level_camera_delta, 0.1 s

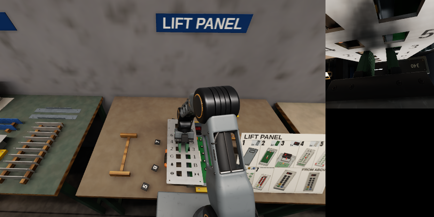R 107 692 374, -3 82 -57, 100 1 -4, 25. Base. Camera 758, 0 72 70, 100 0 0

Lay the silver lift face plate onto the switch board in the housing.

R544496498501500500475 B500500500
